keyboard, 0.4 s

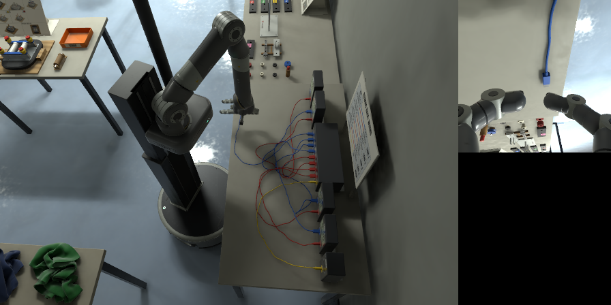R -34 1425 1119, -1 89 45, -97 -11 21, 21, tips 0 -23 158, 30 125 157, 0 21 160, -30 125 157. Base. Camera 1507, -7 86 51, 100 8 0

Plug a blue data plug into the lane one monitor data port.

> a26 f22 w21 q7
